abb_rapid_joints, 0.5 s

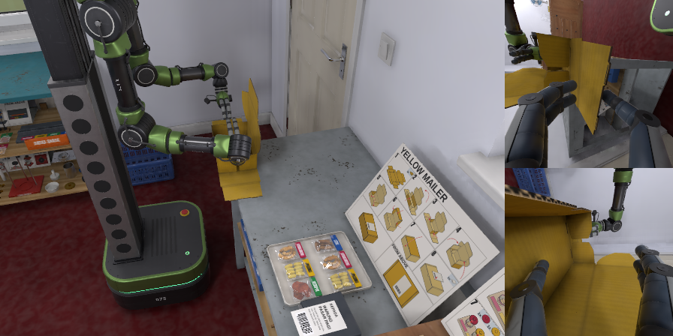R joints 19 -6 95 38 -101 -105, 402 -124 83, 1 98 -18, -1 18 98, 126, tips 0 -70 147, 12 74 146, -12 74 146. L joints 17 -5 88 27 -91 -107, 407 141 3, 2 -93 -38, -1 38 -93, 36, tips 0 27 146, 12 -25 147, -12 -26 147. Torso joints 647. Base. Camera 274 -1394 977, 12 77 -63, 98 -18 -3
T_ROB_R: MoveAbsJ [19.1,-6.0,95.3,38.4,-101.2,-105.2], vmax, fine, tool0;
T_ROB_R: g_MoveTo 126.1;
T_ROB_R: Set_thumb [0.0,-70.2,147.5];
T_ROB_R: Set_index [11.5,74.1,146.5];
T_ROB_R: Set_middle [-11.5,74.1,146.5];
T_ROB_L: MoveAbsJ [17.1,-5.1,88.0,26.6,-90.9,-107.1], vmax, fine, tool0;
T_ROB_L: g_MoveTo 35.5;
T_ROB_L: Set_thumb [0.0,27.2,145.6];
T_ROB_L: Set_index [11.5,-25.4,146.6];
T_ROB_L: Set_middle [-11.5,-25.5,146.8];
Set_torso [647.2];
Set_base [0.0,0.0,0.0];

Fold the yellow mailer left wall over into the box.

T_ROB_R: MoveAbsJ [20.0,-5.8,91.5,40.8,-99.5,-107.3], vmax, fine, tool0;
T_ROB_R: Set_thumb [0.0,-103.6,126.6];
T_ROB_R: Set_index [11.5,74.1,146.6];
T_ROB_R: Set_middle [-11.5,74.0,146.5];
T_ROB_L: MoveAbsJ [12.5,-7.6,103.6,25.9,-100.2,-97.4], vmax, fine, tool0;
T_ROB_L: g_MoveTo 35.2;
T_ROB_L: Set_thumb [0.0,27.1,145.6];
T_ROB_L: Set_index [11.5,-25.8,146.7];
T_ROB_L: Set_middle [-11.5,-25.8,146.9];
Set_torso [645.6];
